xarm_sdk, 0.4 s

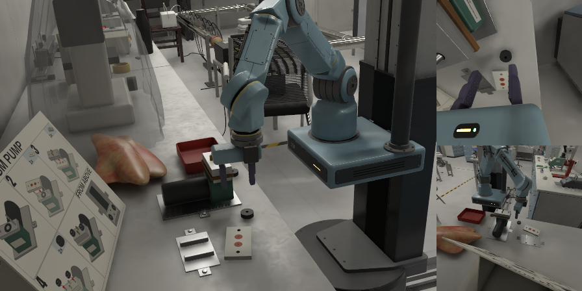R 487 414 87, 0 0 -100, -99 13 0, 51. Camera 754 1292 570, -21 -89 -40, -96 26 -8
arm.set_servo_cartesian([486.9, 414.3, 86.7, 179.8, 0.2, -97.2])
arm.set_gripper_position(605)

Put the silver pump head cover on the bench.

arm.set_servo_cartesian([499.3, 358.8, 153.8, 179.5, -0.2, -93.0])
arm.set_gripper_position(687)
